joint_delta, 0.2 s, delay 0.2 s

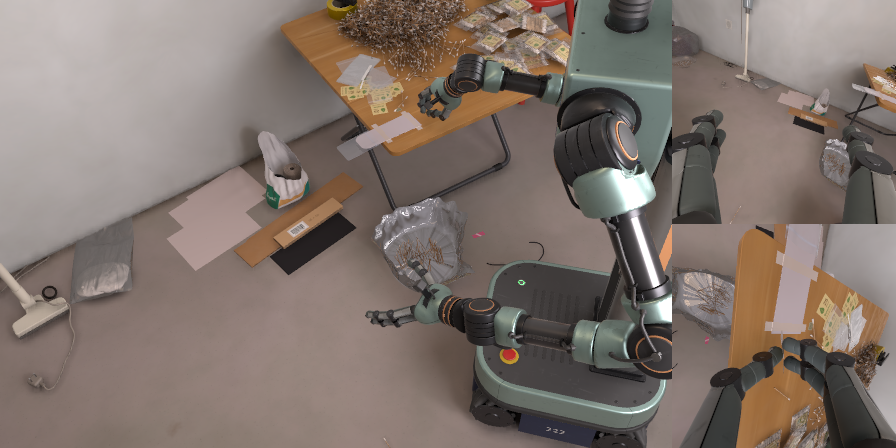R joints -13 15 115 -8 -73 37, 460 -367 615, 50 -31 -81, 72 -38 58, 0, tips 0 -9 146, 12 7 146, -12 7 146. L joints -40 29 114 91 -13 29, 400 253 637, 84 -39 -38, -34 -92 18, 126, tips 0 75 145, 12 -74 147, -12 -74 147. Torso joints 534. Camera 146 1086 1853, 27 -61 -75, -95 -29 -10

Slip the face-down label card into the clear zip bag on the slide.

R648550360729499235500t500500500i500499500m500500500
